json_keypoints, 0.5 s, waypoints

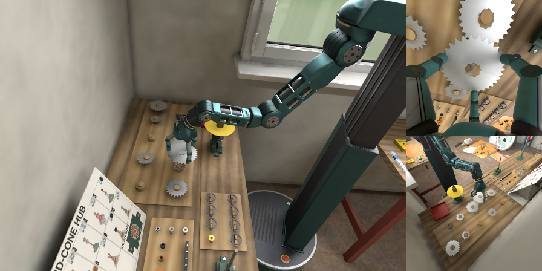R 558 203 102, 0 0 -100, -99 -15 0, 109, tips 0 -65 153, 54 31 153, -53 31 153. Base. Camera 321 980 914, 15 -74 -66, -95 -29 11
{"arm": {"points": [558.2, 203.0, 222.2, 622.1, 212.4, 102.2, 494.3, 193.1, 102.2], "thumb": [0.0, -64.9, 153.0], "index": [54.1, 31.2, 152.6], "middle": [-53.3, 30.8, 152.7]}, "base": [0.0, 0.0, 0.000]}

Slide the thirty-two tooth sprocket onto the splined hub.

{"arm": {"points": [494.7, 89.0, 360.9, 550.7, 78.7, 240.8, 438.1, 98.9, 241.0], "thumb": [0.0, -50.2, 152.5], "index": [32.0, 18.2, 150.6], "middle": [-32.2, 18.7, 150.7]}}
